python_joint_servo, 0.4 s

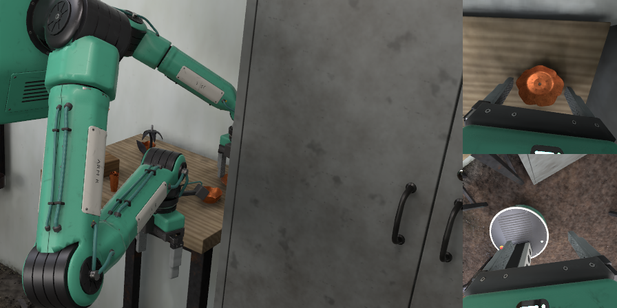R joints -26 29 -18 135 17 -99 33, 248 -247 53, 0 0 -100, 0 -100 0, 110. L joints 70 2 -109 42 -89 62 -129, 702 35 23, 1 0 -100, 14 -99 1, 103. Torso joints 786. Camera -494 -1278 819, 62 69 -38, 77 -63 10
right.servo_j([-0.451, 0.512, -0.312, 2.352, 0.292, -1.735, 0.572])
right.gripper.move(0.110)
left.servo_j([1.226, 0.036, -1.906, 0.731, -1.557, 1.075, -2.248])
left.gripper.move(0.103)
torso.move(0.786)

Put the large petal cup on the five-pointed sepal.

left.servo_j([1.228, 0.035, -1.906, 0.731, -1.557, 1.078, -2.247])
left.gripper.move(0.063)
